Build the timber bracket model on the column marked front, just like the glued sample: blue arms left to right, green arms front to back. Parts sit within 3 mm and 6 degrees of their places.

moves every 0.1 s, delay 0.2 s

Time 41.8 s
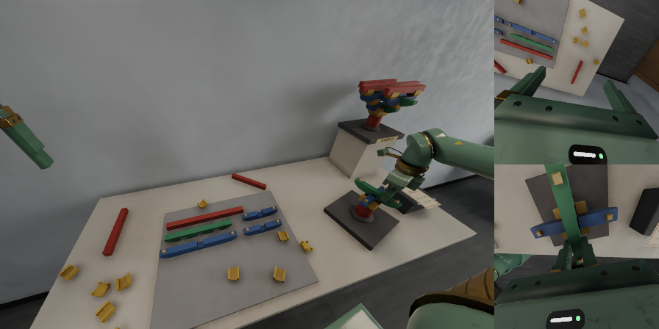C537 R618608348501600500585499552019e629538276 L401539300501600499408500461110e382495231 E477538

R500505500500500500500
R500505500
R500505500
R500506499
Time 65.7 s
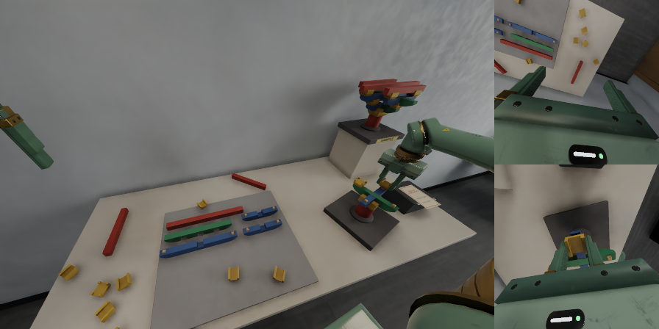C537 R627607362500600501552501415031e623539290 L401539300501600499408500461110e382495231 E477538

hold
hold
hold
R499499500500500500514
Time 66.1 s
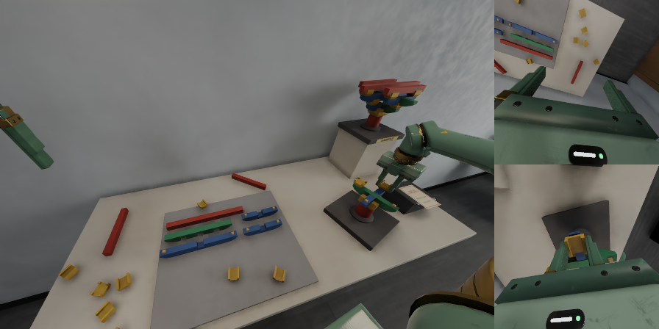C537 R626609362500600500552501414031e623539290 L401539300501600499408500461110e382495231 E477538

R500500500500500500513
R500500500
hold
R500495499
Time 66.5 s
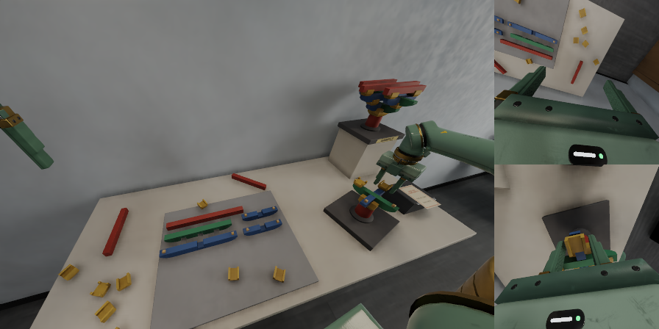C537 R626609362500600500552501414044e623539290 L401539300501600499408500461110e382495231 E477538

R500489499
R500483500500499500500
R500478500
R493478497500498500500
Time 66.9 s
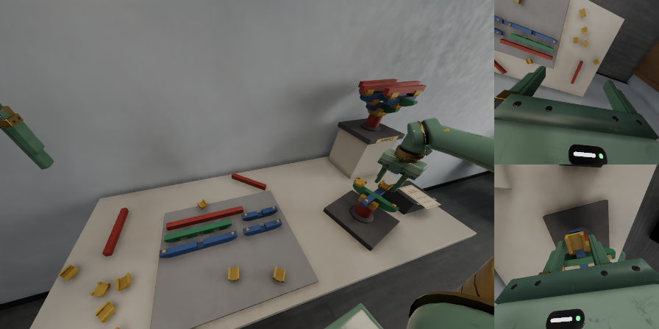C537 R626606362500600500552501415044e623539290 L401539300501600499408500461110e382495231 E477538

R481483492500497500500
R471490489499496500504
R467495488499496500500
R466499487500496500500
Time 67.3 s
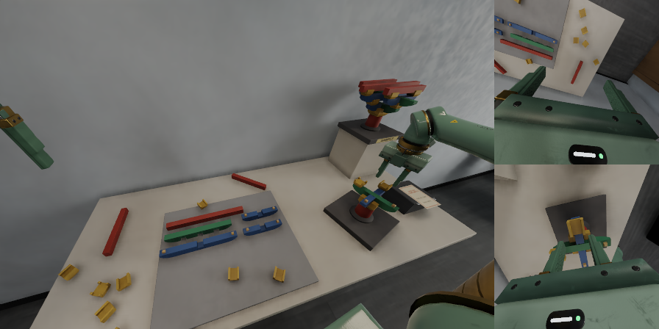C537 R621597360500600501555501417045e624537287 L401539300501600499408500461110e382495231 E477538

R466500487500495501500
R462502485500495501500
R455504483499494501500
R450506482499494500500
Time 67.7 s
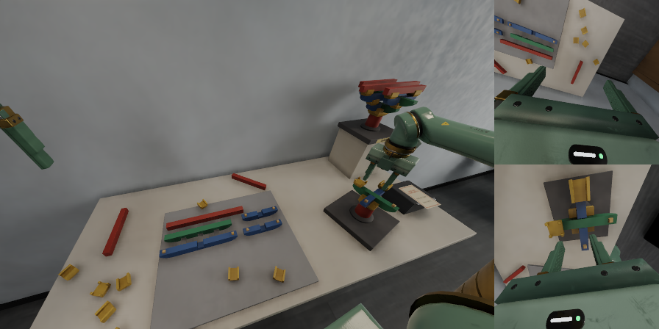C537 R606597354500600501561501421048e626537284 L401539300501600499408500461110e382495231 E477538

R449507482500494500500
R450508481500493501500
R450509481499493501500
R449510482499493501500
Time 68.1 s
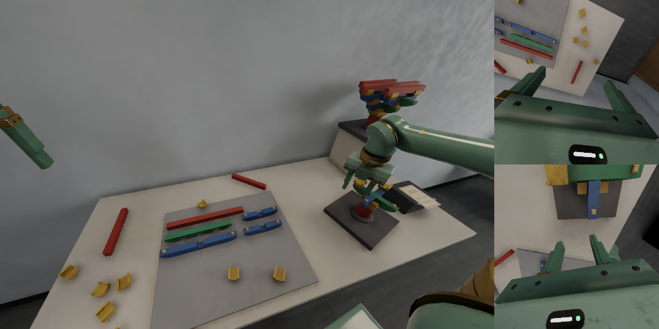C537 R584599347500600501568500427048e625537285 L401539300501600499408500461110e382495231 E477538

R450510482500493500500
R450510482500494500500
R450510482500494501500e482503528
R451510482500493501500e477504530
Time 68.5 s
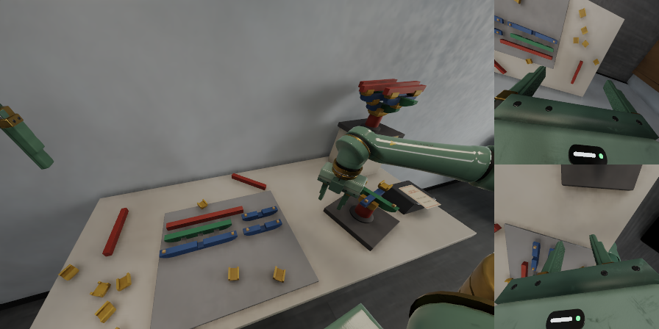C537 R562604338500600500575500434048e621539293 L401539300501600499408500461110e382495231 E477538

R451509482500493500500
R450510482500494500500
R450510483500494501500
R451510482500493501500
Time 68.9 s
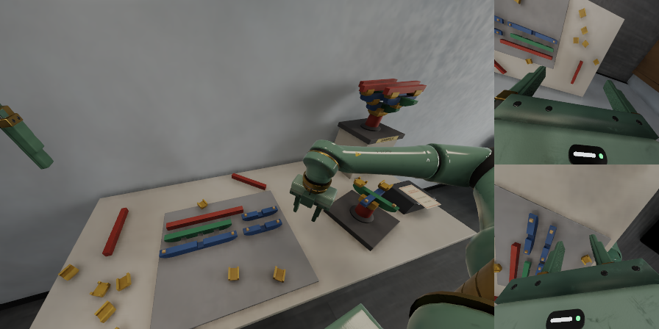C537 R540608330500600500581500442048e611542307 L402538300501600499408500461110e382495231 E477538

R451509482500493500500
R451510482500493500500
R451510483500494501500e451510521
R451510483500494501500
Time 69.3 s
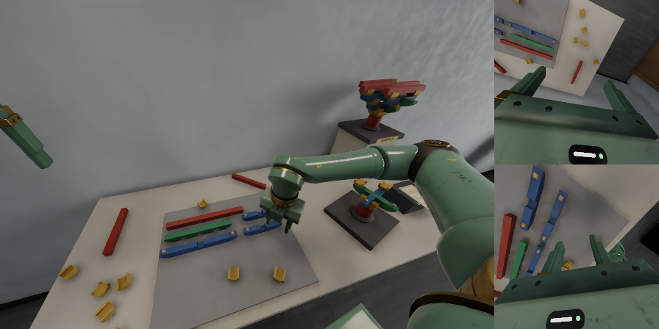C537 R518613322500600500587500450048e593547320 L402538300501600499408500461110e382495231 E477538

R451510483500493500500
R450510483500493500500
R450509483500494501500
R451510483500494501500
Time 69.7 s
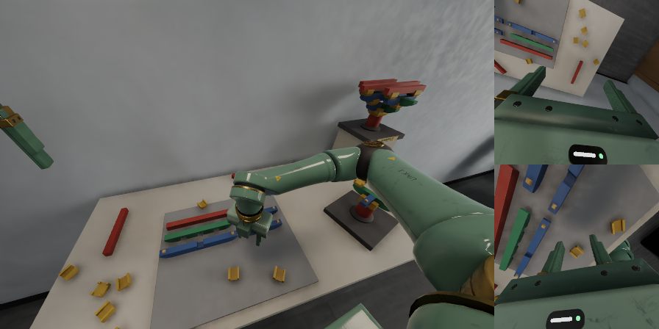C537 R496618314501600500591499459048e570552328 L401539300501600499408500461110e382495231 E477538

R451510483501493501500
R450510483501493501500
R450510483500493500500
R450510483500494500500
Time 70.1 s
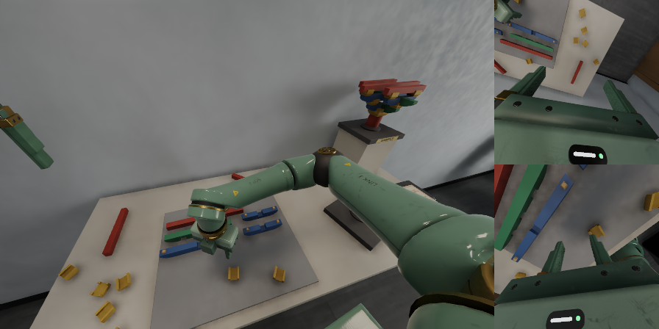C537 R474622306500600500595500468048e546557328 L401539300501600499408500461110e382495231 E477538

R451510483500494501500
R452510484500494501500
R454509485501494501500
R462507488501495501500
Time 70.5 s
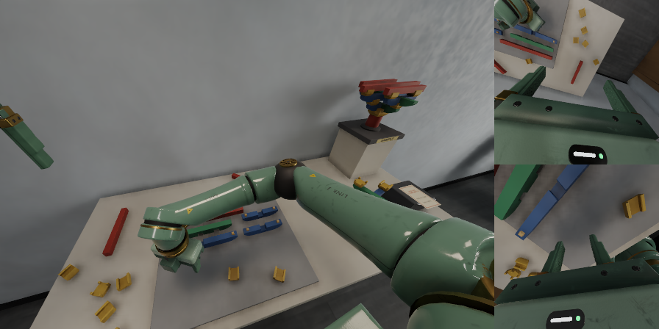C537 R452627298501600499597499478048e523560321 L402539300501600499408500461110e382495231 E477538

R475505492500497501500
R487503497500498501500
R496501500
hold
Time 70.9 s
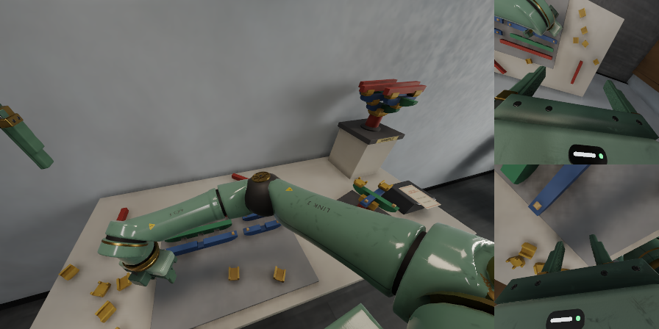C537 R438630292501600500599499484048e508562311 L402539300501600499408500461110e382495231 E477538

hold
R500499500
B501504500
B505513500
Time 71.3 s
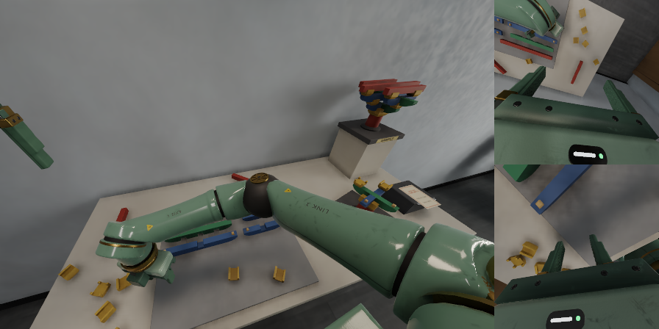C537 R437630293500600500599500484048e507562311 L402539300501600499408500461110e382495231 E477538

B510526500
B514539500
B517547500
B519552500
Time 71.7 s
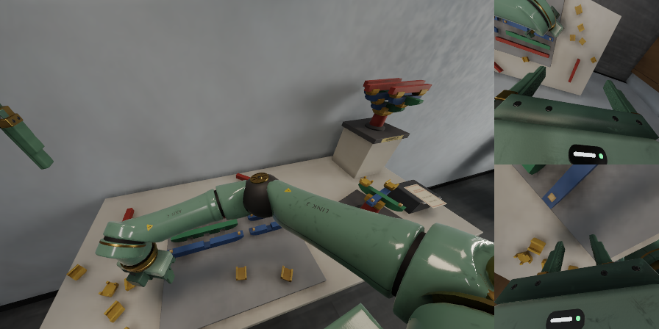C537 R436630293500600500599500484048e508562311 L401538300500600499408500461110e383495231 E477538

B519554499
B519552499
B516545500
B513535500
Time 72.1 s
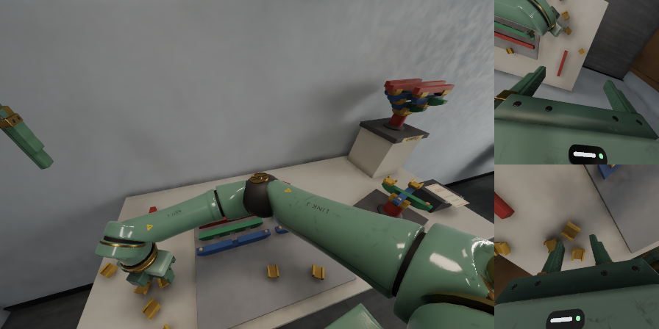C537 R437630293500600500599500484048e510562311 L402539300501600499408501461110e385495231 E477538

B508522500
B503509500
hold
hold
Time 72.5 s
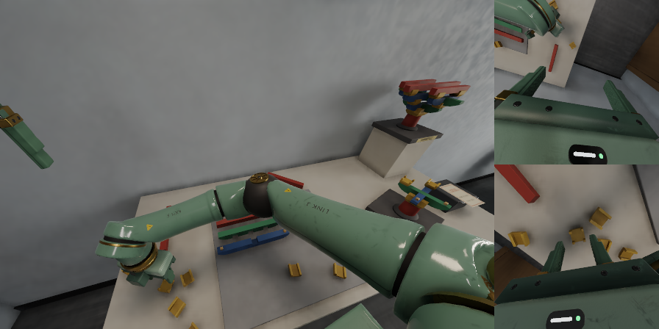C537 R437630293500600500599500484048e508562311 L402539300501600499408501461110e383495231 E477538

hold
hold
hold
hold
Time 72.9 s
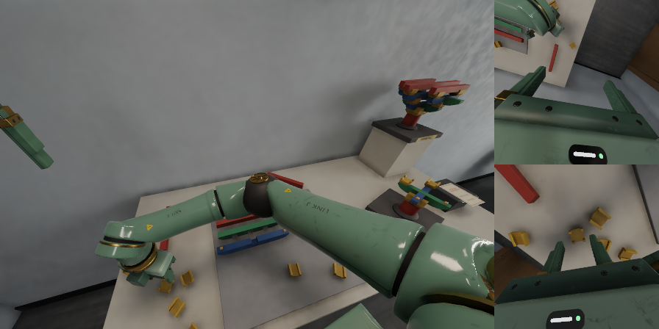C537 R437630293500600500599500484048e507562311 L402539300501600499408501461110e382495231 E477538

R500508497
R499517495
R499524495500499500500
R500527497
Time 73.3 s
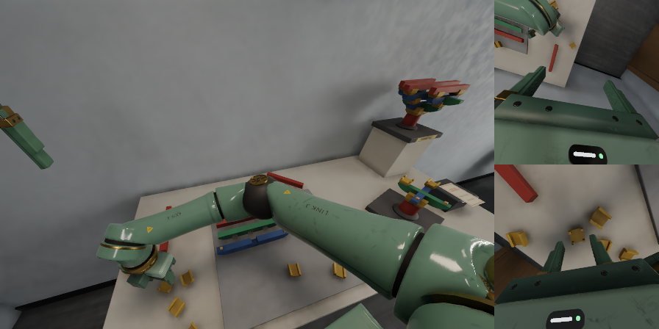C537 R437632292500600500599500484048e506563310 L401539300501600499408500461110e382495231 E477538

R501523498
R500514499
R500506500
hold
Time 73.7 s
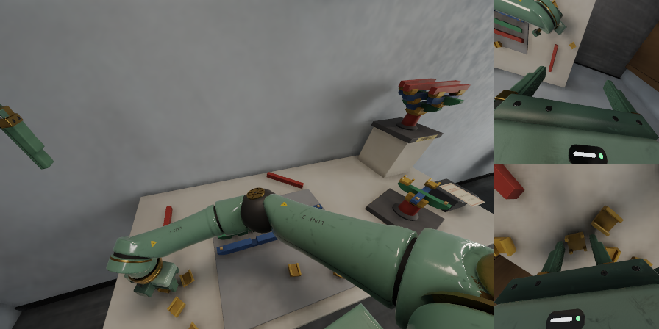C537 R437643291500600500599500485048e506569306 L401539300501600499408500461110e382495231 E477538

hold
hold
R500499499500500500460
R500499499500500500460
R500500500500500500466
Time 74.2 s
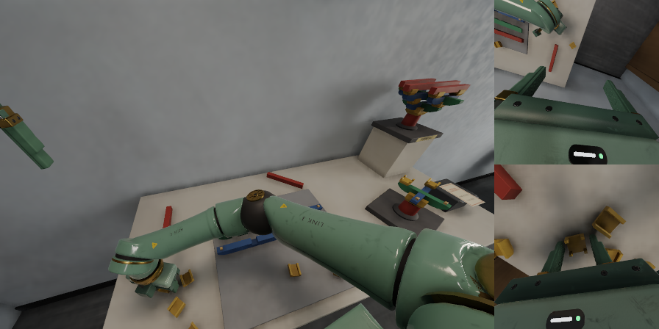C537 R437644291500600500599500485048e506570306 L401539300501600499408500461110e382495231 E477538

hold
R500496499
R500489499
R500479500
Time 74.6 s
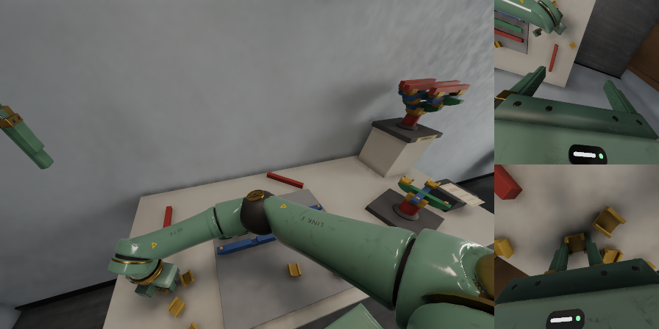C537 R437644291500600500599500485031e506570306 L401539300501600499408500461110e382495231 E477538

R501469500
R501469500
R501477500
R500487499
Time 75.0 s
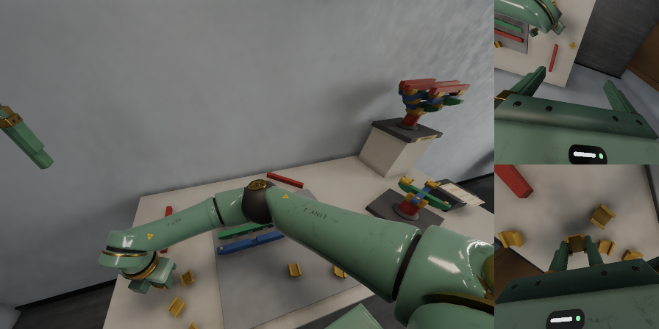C537 R437633291500600500599500485031e506565309 L401539300501600499408501461110e382495231 E477538

hold
R500499500
hold
hold
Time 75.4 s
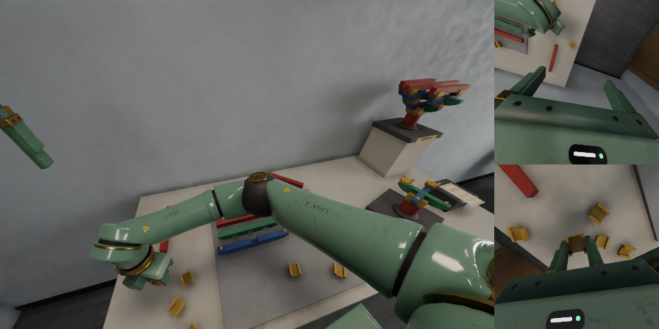C537 R437629291500600500599500485031e506561310 L401539300501600499408501461110e382495231 E477538

B500496500
B499485500
B497472500
B497465499
B497467499
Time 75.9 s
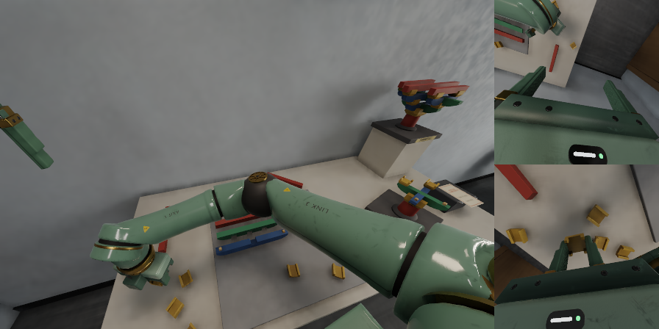C537 R437629291501600500599499485031e507561311 L402539300501600499408501461110e383495231 E477538

B498476499
hold
hold
hold
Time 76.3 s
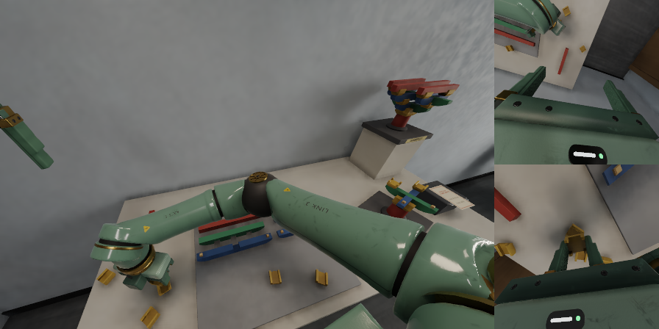C537 R436628291500600500599500485031e505561310 L401538300500600499408500461110e381495230 E477538

hold
hold
hold
hold
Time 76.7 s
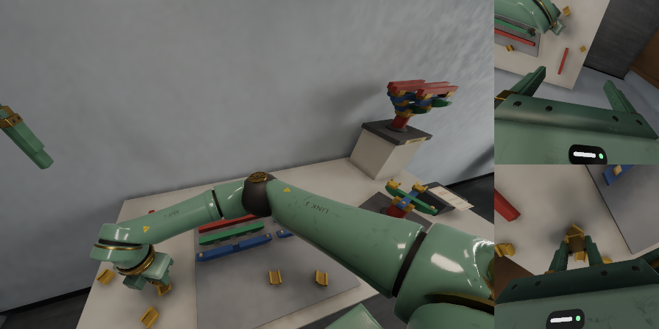C537 R437629291500600500599500485031e506561310 L401539300501600499408501461110e382495231 E477538

hold
hold
R508495502
R517490506500499500500
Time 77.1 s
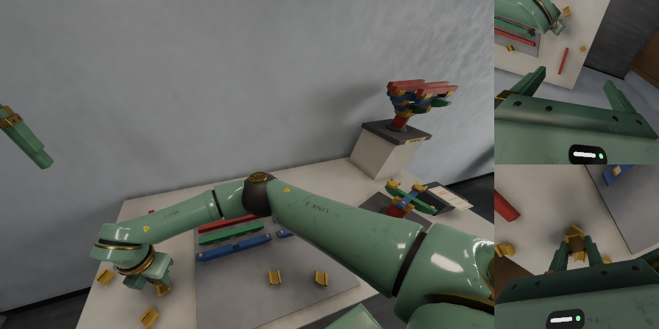C537 R437629291500600500599500485031e506561310 L402539300501600499408501461110e382495231 E477538

R530484511500497500500
R540478514500496500500
R544475515499495499500
R545475516499495498500
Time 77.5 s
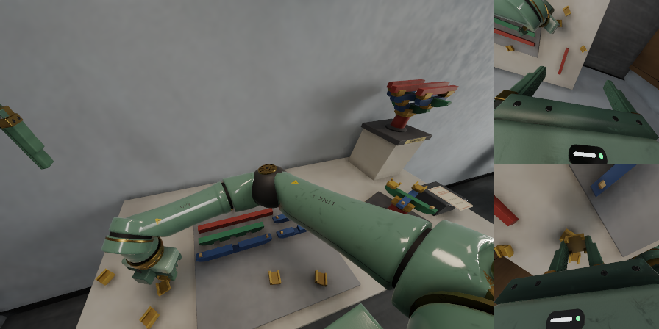C537 R444625294500600500599500487031e513558316 L402539300501600499408501461110e382495231 E477538

R546475516500495499500
R546475516500495499500
R546475515499495499500
R545475515499495499500
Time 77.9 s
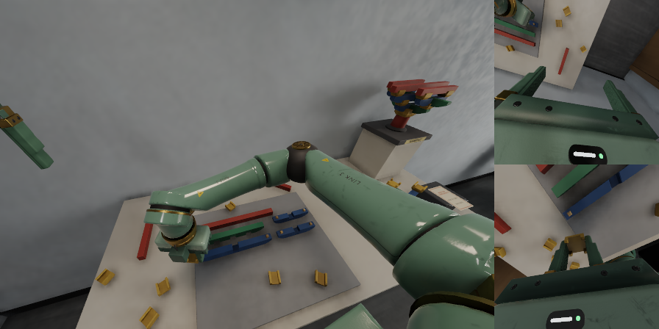C537 R463614301499600501600501495031e532550327 L401539300501600499408501461110e382495231 E477538

R546476515500496499500
R547478516500496499500
R549481515499495499500
R550484514499495499500
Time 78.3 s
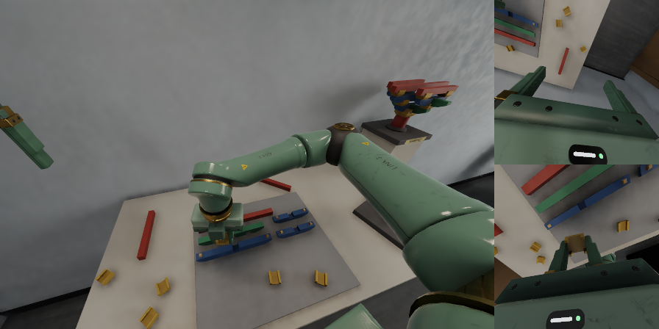C537 R483603308499600500600501502031e553542331 L401539300501600499408501461110e382495231 E477538

R550487514500495499500
R550489513500495499500
R552492513499495499500
R553495512499495499500
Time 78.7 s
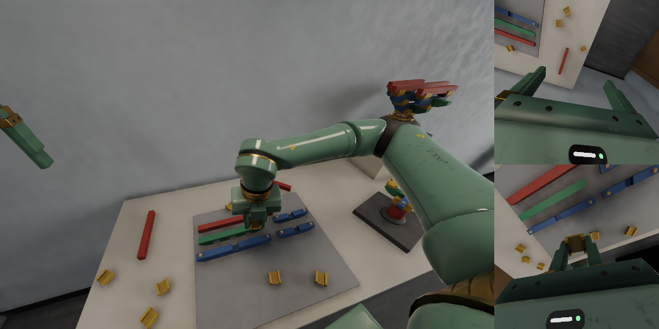C537 R504596315499600500600500509031e577536328 L401539300501600499408501461110e382495231 E477538

R552497512500495499500
R552499511500495499500
R552500511500495500500
R552500511500496500500
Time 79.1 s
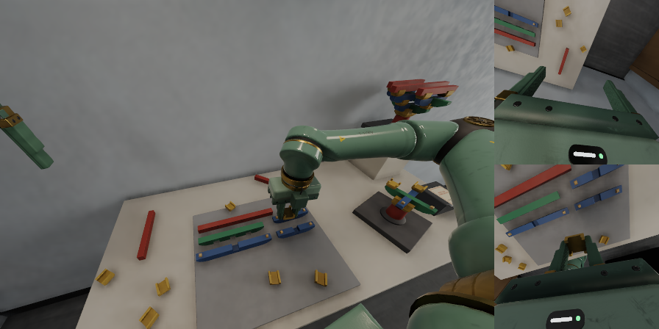C537 R527594321500600500599500517031e600534316 L401539300501600499408501461110e382495231 E477538

R553500510500496499500
R553500510500495499500
R553500509500495499500
R553500508500495499500
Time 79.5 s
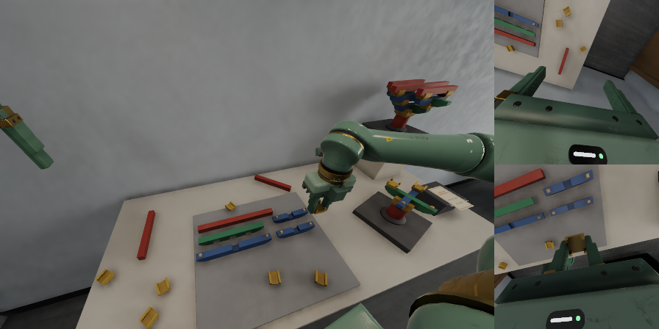C537 R550594326500600500597500523031e618536298 L401539300501600499408501461110e382495231 E477538

R554500508500495500500
R554500508500495500500e514506465
R554500506500496499500e510506470
R554500506500496499500e507504473
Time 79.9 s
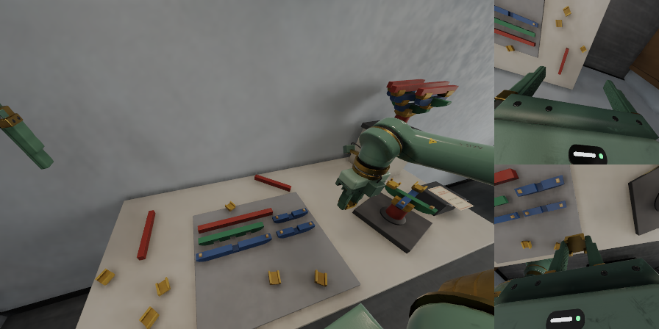C537 R574594330499600501595500531031e627539280 L401539300501600499408501461110e382495231 E477538

R554501505500495499500e505501476
R554501505500495499500e504501480
R555502505500495499500
R555504505500495500500
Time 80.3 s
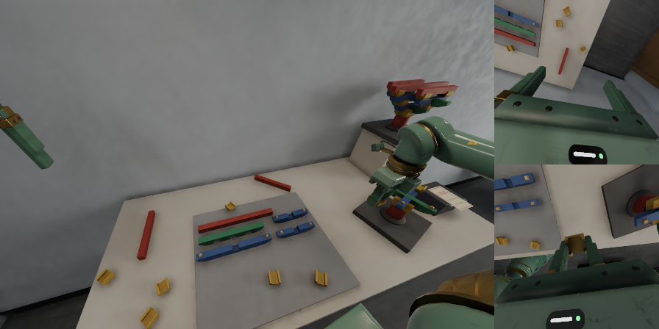C537 R597594333500600501593500537031e631541268 L401539300501600499408501461110e382495231 E477538

R554505504501495500500
R555507503501495499500
R554508502500495499500e500501500
R553510502500496499500
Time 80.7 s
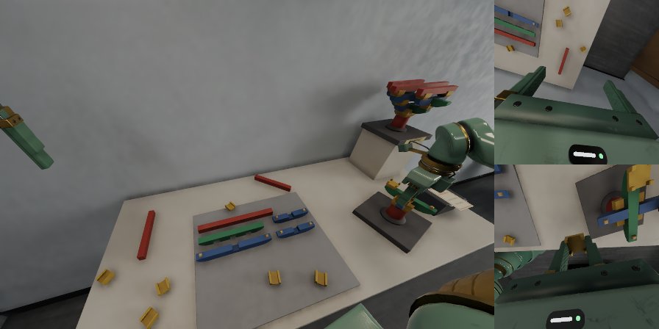C537 R621595335499600501590500544031e632540262 L401539300501600499408501461110e382495231 E477538

R551511502501496499500
R546511502501496499500
R534509501500497499500
R521505500500498499500
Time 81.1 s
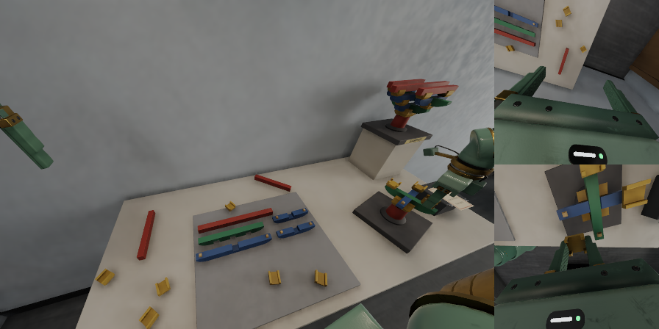C537 R644600336499600501586500550031e631539263 L402538300501600499408500461110e382495231 E477538

R511502500
hold
hold
hold
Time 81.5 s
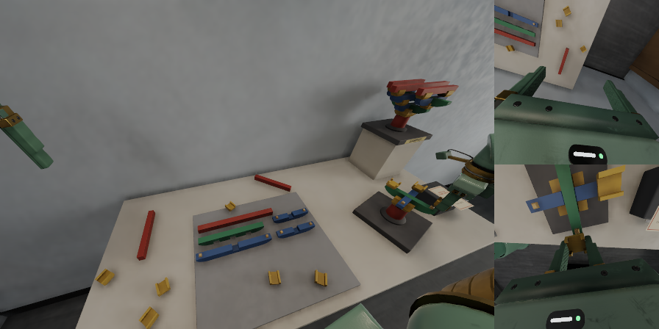C537 R654602336500600501585500553031e631539267 L401538300501600499408500461110e382495231 E477538

hold
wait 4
R499501503
R498503506501500500500
R498504506
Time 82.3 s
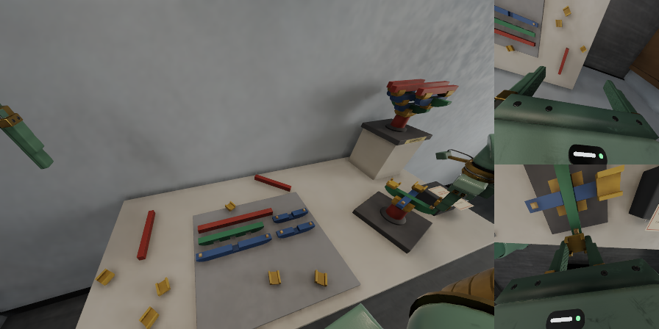C537 R654602336500600501585499553031e631539267 L401538300501600499408500461110e382495231 E477538

R499504503
R500504501
R500504500
R500505500
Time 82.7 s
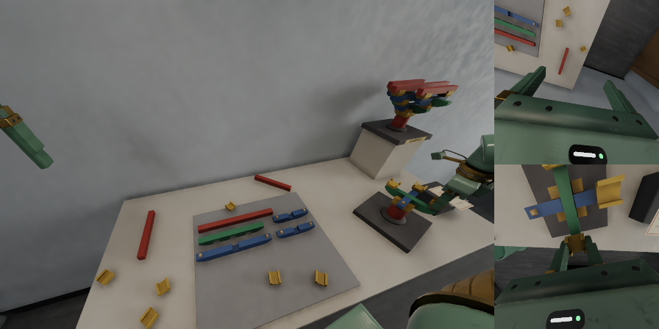C537 R653604339500600502585499553031e631539269 L401538300501600499408500461110e382495231 E477538

R500505500
R499504501
R499504501
hold
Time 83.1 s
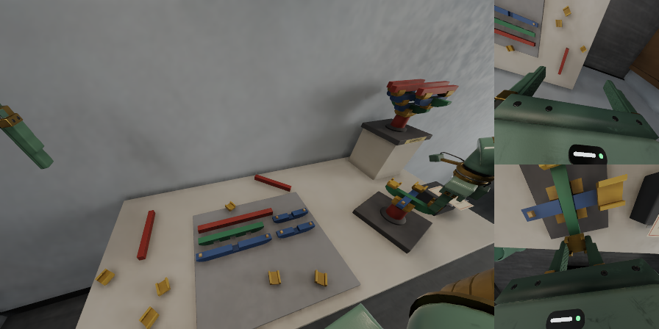C537 R653607339500600502585499553031e630540269 L401538300501600499408500461110e382495231 E477538

hold
hold
R500500500500500500514
R500500500500500500513e501504499
hold
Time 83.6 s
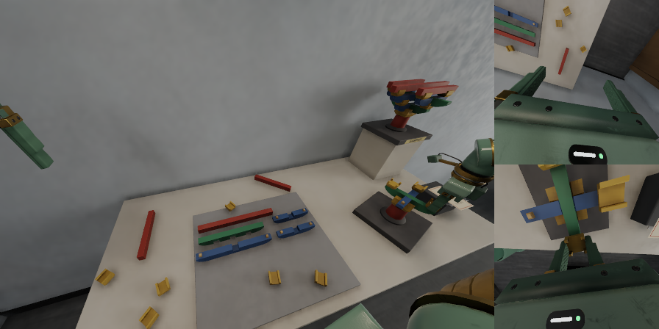C537 R653608339500600502585499553031e630540270 L401538300501600499408500461110e382495231 E477538

hold
R500496499
R500489499
R500483500
